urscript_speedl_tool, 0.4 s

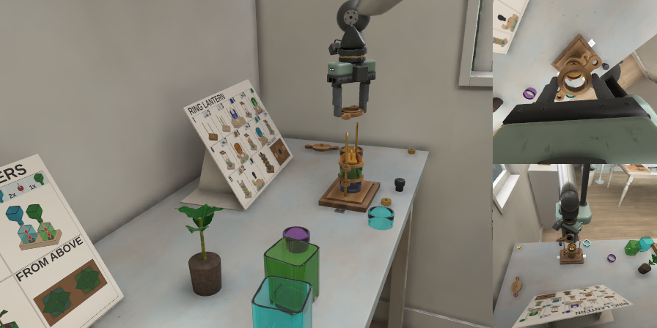R 248 258 1058, 0 100 0, 92 0 39, 65. Base. Camera 489, -2 34 94, 100 6 0

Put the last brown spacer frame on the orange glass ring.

speedl(in_tool([-0.035, -0.008, 0.048, -0.01, 0.00, 0.13]), a=5)
rq_move(119)
set_base([0.000, 0.000, 0.000])
